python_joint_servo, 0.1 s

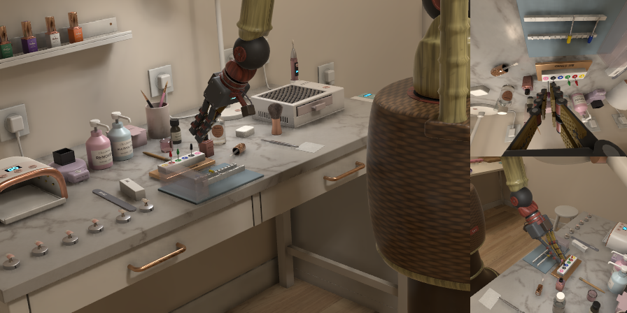R joints -1 28 37 102 9 -27 3, 670 -13 93, 63 -7 -77, 18 98 7, 7. Torso joints 263. Camera -446 1439 676, 54 -77 -34, -83 -55 -7
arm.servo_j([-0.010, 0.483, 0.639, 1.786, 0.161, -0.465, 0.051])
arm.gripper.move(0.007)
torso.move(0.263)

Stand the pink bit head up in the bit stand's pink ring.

arm.servo_j([-0.066, 0.535, 0.682, 1.769, 0.345, -0.676, -0.061])
